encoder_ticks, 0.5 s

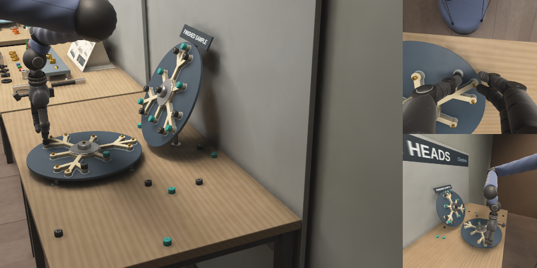R joints 69 55 -98 127 -71 -26 98, 507 -243 91, 4 8 -100, 49 87 9, 33, tips 0 -30 179, 15 26 178, -15 25 178. Torso joints 896. Base. Camera -595 -1780 822, 73 56 -39, 60 -80 -2
2831,2673,929,3496,1241,1755,3158,33,0,-30,179,15,26,178,-15,25,178,896,0,0,2048

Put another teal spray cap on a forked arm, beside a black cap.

2849,2785,946,3509,1261,1803,3052,31,0,-27,177,15,26,178,-15,26,178,896,0,0,2047
